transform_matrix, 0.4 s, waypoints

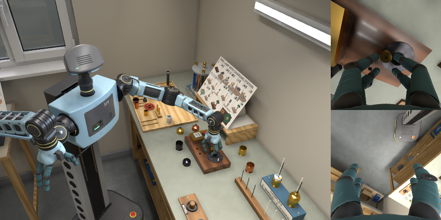R 271 -389 424, 0 0 -100, 0 100 0, 112, tips 19 -66 131, 19 66 131, -19 66 131, -19 -66 131. L 575 333 73, 0 0 -100, 98 -21 0, 28, tips 19 23 131, 19 -22 131, -19 -22 131, -19 22 131. Base. Camera 920 -759 1175, -41 69 -59, 86 51 0
right matrix: -1.000 -0.001 -0.002 0.271 -0.001 1.000 0.001 -0.389 0.002 0.001 -1.000 0.424; gripper: 0.112; thumb: 0.019 -0.066 0.131; index: 0.019 0.066 0.131; middle: -0.019 0.066 0.131; ring: -0.019 -0.066 0.131
left matrix: 0.207 0.978 -0.003 0.575 0.978 -0.207 0.002 0.333 0.001 -0.003 -1.000 0.073; gripper: 0.028; thumb: 0.019 0.023 0.131; index: 0.019 -0.022 0.131; middle: -0.019 -0.022 0.131; ring: -0.019 0.022 0.131
base: 0.000 0.000 0.000

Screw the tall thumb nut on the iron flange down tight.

right matrix: -1.000 -0.001 -0.002 0.271 -0.001 1.000 0.000 -0.389 0.002 0.000 -1.000 0.424
left matrix: -0.739 0.674 0.001 0.592 0.674 0.739 0.005 0.339 0.003 0.004 -1.000 0.073; middle: -0.019 -0.021 0.131
